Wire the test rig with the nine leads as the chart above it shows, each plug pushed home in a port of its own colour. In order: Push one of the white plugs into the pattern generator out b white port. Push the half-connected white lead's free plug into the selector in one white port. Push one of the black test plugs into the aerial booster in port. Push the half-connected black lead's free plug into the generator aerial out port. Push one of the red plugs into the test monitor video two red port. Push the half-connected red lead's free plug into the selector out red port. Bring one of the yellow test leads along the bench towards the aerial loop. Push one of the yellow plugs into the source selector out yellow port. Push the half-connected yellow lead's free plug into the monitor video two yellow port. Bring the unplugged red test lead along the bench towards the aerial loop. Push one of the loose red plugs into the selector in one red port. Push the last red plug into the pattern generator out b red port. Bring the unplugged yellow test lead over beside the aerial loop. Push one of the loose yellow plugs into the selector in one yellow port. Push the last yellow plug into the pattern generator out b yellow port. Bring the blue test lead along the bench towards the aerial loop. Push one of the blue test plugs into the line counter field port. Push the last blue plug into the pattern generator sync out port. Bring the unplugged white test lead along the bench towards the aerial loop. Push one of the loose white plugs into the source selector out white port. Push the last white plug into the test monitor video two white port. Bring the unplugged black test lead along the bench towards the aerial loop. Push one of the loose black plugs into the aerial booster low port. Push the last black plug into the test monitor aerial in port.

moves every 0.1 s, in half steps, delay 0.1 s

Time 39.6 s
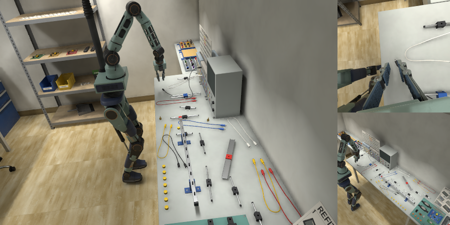C533 R458717718493594534598499522026e432569685

B478530500
B478530500
B480528500
B483523499
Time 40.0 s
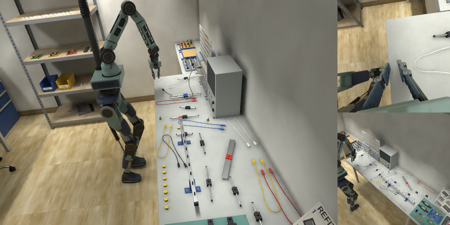C533 R448717730493594534598499522026e422569697

B488516499
B494507500
hold
hold
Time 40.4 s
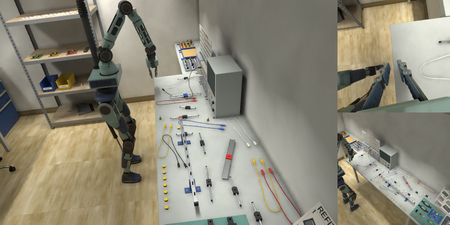C533 R443717736494594534598499522026e416569704

hold
hold
hold
hold
R502500499
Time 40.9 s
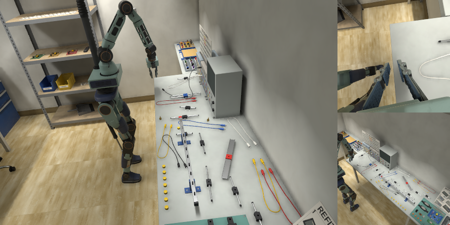C533 R444717735493594534598499522026e416569703

R506500500499500498500
R515502500500500494500
R525502500502500491500
R536502497501502489500e504504499
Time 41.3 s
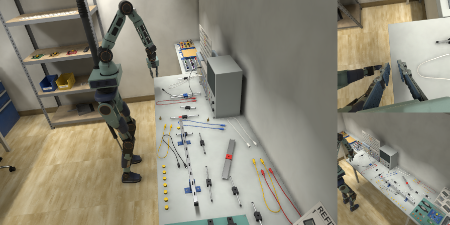C533 R446717736496594534598496522026e417569703

R544502495500502485500e505504503
R551502491499502482500e507504496
R560502484497504480500e509504494
R566502477494504479500e509506494
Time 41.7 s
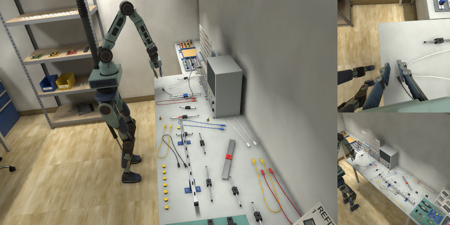C533 R456717734507594534597485520026e418570703

R569504470490504478500e510506491
R568504460486504479500e512506489
R567504449485504481500e513508488
R561506441481504482500e513508488
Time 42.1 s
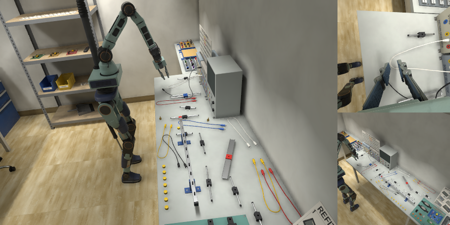C533 R471719726523594526594472519026e420572701

R555506432478506485500e513508488
R542508425477506491500e512508489
R531510420474504496500e512510491
R517512423474504503500e513510493
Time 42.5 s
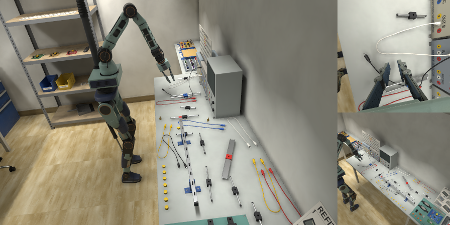C533 R481721711531594510592467521026e424574698

R503514425475504508500e514510490
R487518433481502515500e514510490
R474518439483500521500e514512490
R463518454488500526500e513512488
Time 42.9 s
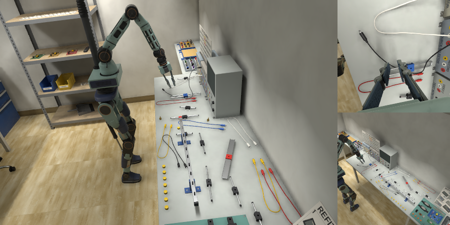C533 R481724695524597493595478524026e427576695

R455518470495498528500e515512486
R452516483501496529500e514512484
R452514498508496529500e512512484
R452512513516494529500e512512484
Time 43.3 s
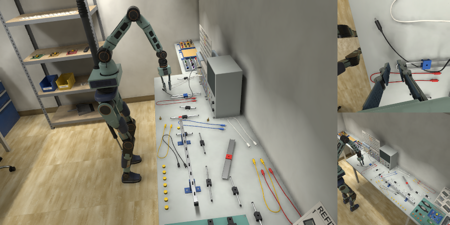C533 R471728689503600491597499526026e430579691

R459506527521494526500e512512482
R466502536524494523500e511510480
R472498544527492518500e510510483
R480494549530492513500e508510483
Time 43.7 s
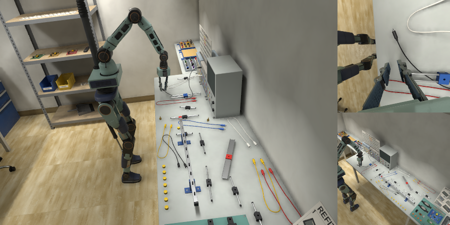C533 R463729696485599507594512531026e433581688

R490490548531494508500e508510483
R496488549531494507500e508510483
R501486545530494503500e507508486
R507486542527496501500e507508488
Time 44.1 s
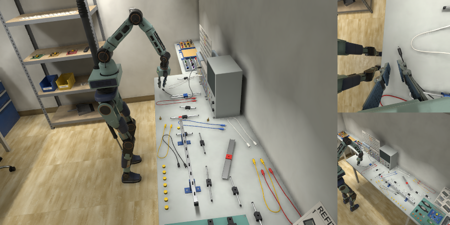C533 R461727706478594528592510539026e434583685

R509486535522498498500e505506488
R508486531520498497500e503504489
R506488523516498498500e502504491
R506492515510500499500e503504495
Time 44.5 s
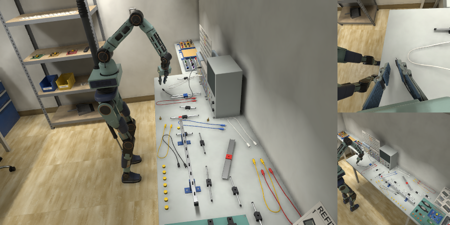C533 R462723714479588542591502542026e435584683

R504496509506500498500e501502498
hold
R500500500502500499500
hold
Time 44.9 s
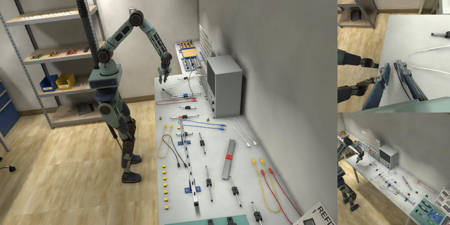C533 R463723715479587545591500542026e436585682

hold
R500516500
R500534500
R499550498
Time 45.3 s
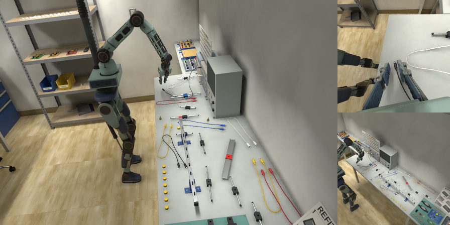C533 R463725715479587546591500542026e436586682

R499558498
R500554500
R500546500
R500536500
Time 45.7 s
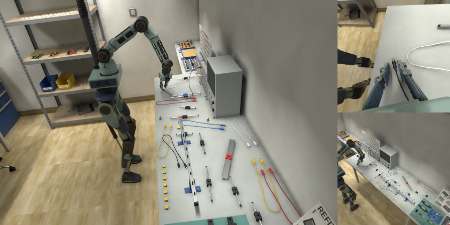C533 R463737715479586546591500542026e442595680

R500526500
R500512500
hold
R500506500498500501490
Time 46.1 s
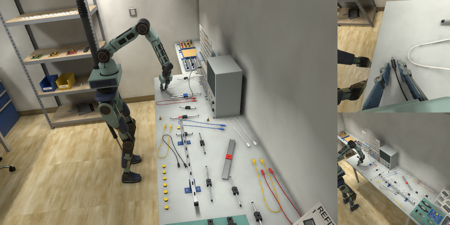C533 R463741715479586546591500542026e445599679

R500506500500500500490
R500506500499500498490
R499504498500500500490
R502504499500500500492e500500508
